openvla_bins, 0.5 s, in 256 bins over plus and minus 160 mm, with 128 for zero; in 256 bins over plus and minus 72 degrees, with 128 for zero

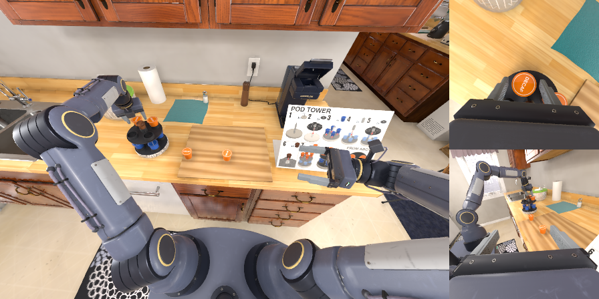R 244 38 466, -93 -14 35, 35 -68 65, 110. L -437 -152 744, -15 35 92, 91 -33 27, 66. Base. Camera 1548, 0 -63 -77

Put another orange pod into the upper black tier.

128 128 128 128 128 128 255 157 114 88 127 132 132 153 128 128 128
